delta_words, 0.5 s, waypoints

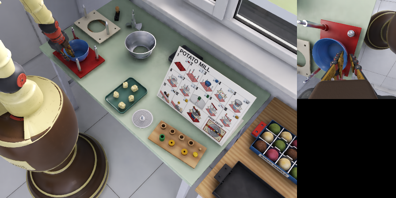R -434 1169 1008, 7 98 17, -48 18 -86, 22. Base. Camera 1254, 0 85 53, 100 0 0

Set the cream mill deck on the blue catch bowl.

R right 3 up 62 away 49 tipnear 2 ccw 11 tipleft 1 open 18 B500500500
